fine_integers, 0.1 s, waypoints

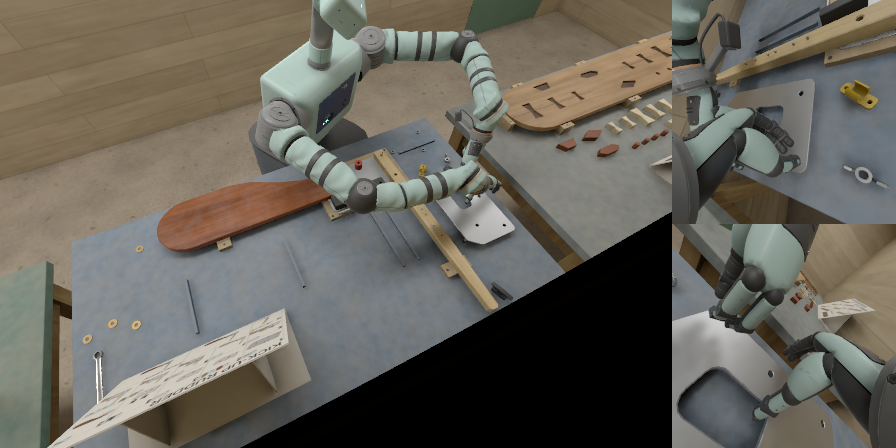R 632 71 35, 7 12 -99, 48 86 14, 77, tips 13 -6 105, 17 84 106, 3 84 106. L 540 126 51, -9 24 -97, -31 91 26, 13, tips 13 -27 104, 18 -52 105, 3 -52 105. Base. Camera 628 -665 845, -32 41 -85, 81 59 -3
63185,7095,3463,7833,29972,2146,7744,1261,-580,10465,1740,8442,10565,317,8407,10565,53981,12610,5093,5001,-30272,-3967,1251,1298,-2663,10403,1769,-5175,10507,334,-5172,10536,0,0,0

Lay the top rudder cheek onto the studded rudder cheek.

63185,7095,1863,7781,29988,2088,7748,1264,-586,10473,1734,8402,10560,320,8424,10564,53981,12610,3493,4945,-30392,-3987,1291,1306,-2638,10407,1767,-5189,10509,335,-5215,10490,2,0,-4
